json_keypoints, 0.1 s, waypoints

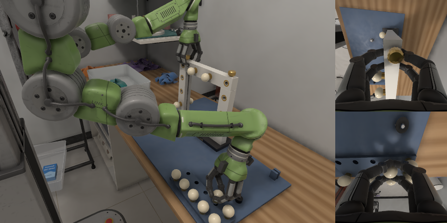R 409 -361 842, -29 0 -96, 0 -100 0, 0, tips 22 -1 141, 18 8 144, -18 5 143, -18 -9 144. L 625 119 1108, 4 0 -100, 100 6 4, 26, tips 19 23 144, 18 -20 143, -18 -19 143, -18 23 144. Base. Camera 40 -646 1391, 46 74 -50, 86 -52 2
{"right": {"points": [443.7, -361.2, 957.2, 409.3, -351.3, 842.2, 409.2, -371.3, 842.3], "thumb": [21.5, -1.2, 140.8], "index": [18.4, 8.3, 143.8], "middle": [-18.4, 4.9, 142.6], "ring": [-18.4, -9.4, 143.9]}, "left": {"points": [620.3, 119.1, 1228.2, 647.7, 120.5, 1109.1, 601.4, 118.0, 1107.4], "thumb": [18.9, 22.8, 144.4], "index": [18.4, -19.6, 143.3], "middle": [-18.4, -19.4, 143.1], "ring": [-18.4, 23.1, 144.4]}, "base": [0.0, 0.0, 0.000]}

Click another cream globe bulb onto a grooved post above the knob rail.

{"right": {"points": [445.5, -360.2, 973.1, 410.6, -350.3, 858.3, 410.6, -370.3, 858.4], "thumb": [18.3, 19.7, 125.9], "index": [18.4, -30.7, 113.8], "middle": [-18.4, -31.3, 112.9], "ring": [-18.4, 30.6, 113.9]}, "left": {"points": [621.3, 119.0, 1212.9, 640.4, 120.0, 1093.3, 607.6, 118.2, 1092.6], "thumb": [18.6, -16.6, 121.5], "index": [18.4, 28.0, 110.4], "middle": [-18.4, 27.5, 110.4], "ring": [-18.4, -28.4, 108.2]}, "base": [0.1, 0.1, 0.000]}
